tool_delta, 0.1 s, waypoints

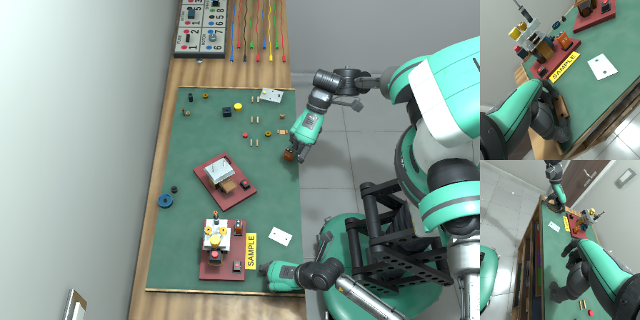R 196 1031 739, 2 100 0, -52 1 -85, 39, tips 15 10 115, 15 84 116, 6 43 75, -10 40 66, -21 39 60. L 105 1150 392, 1 100 3, 95 0 -31, 30, tips 15 -16 107, 16 -77 108, 6 -44 69, -9 -40 61, -21 -40 55. Base. Camera 1157, 0 82 57, 100 0 0

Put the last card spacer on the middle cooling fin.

R499501499500500500501t499500501i500500500m500501498r500500498l500500500 L501500460501501500486t500491499i501508498m500500495r500499496l500499497 B500500500
